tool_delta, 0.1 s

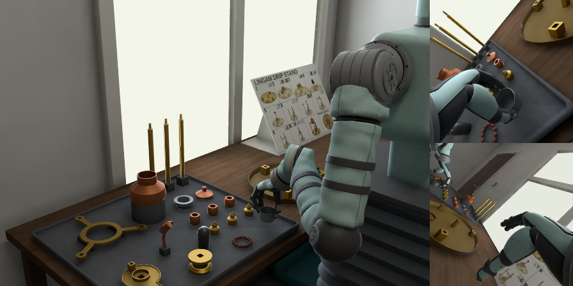R 450 548 1572, -62 78 -12, -77 -63 -14, 81, tips 13 -10 103, 20 89 104, 5 90 105. L 142 639 1151, 0 100 0, 71 0 -71, 37, tips 13 -14 105, 20 -63 105, 5 -63 105. Base. Camera 698, 0 36 93, 100 0 0

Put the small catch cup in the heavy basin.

R500500500t500500500 L533498487500500508485t500490499i499505500m500505499 B500500500
